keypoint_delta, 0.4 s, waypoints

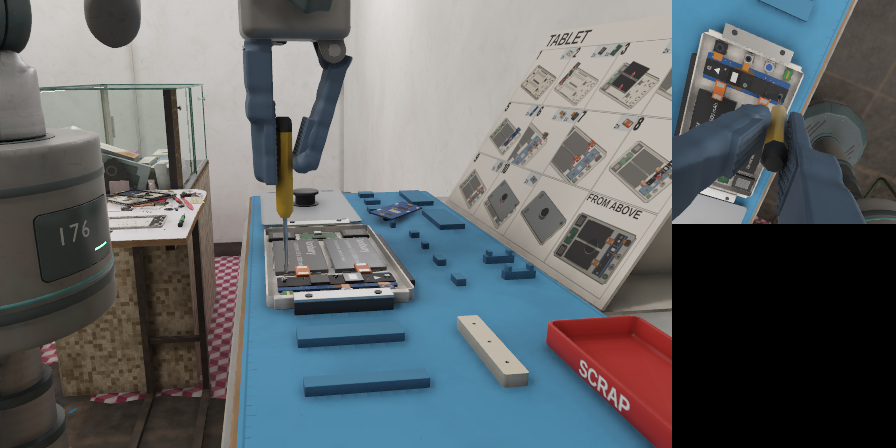R -50 74 455, 0 100 0, -98 0 -22, 12. Base. Camera 203, 0 26 97, 100 0 0

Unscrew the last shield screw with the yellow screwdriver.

R520500506484501478513501524 B500500500
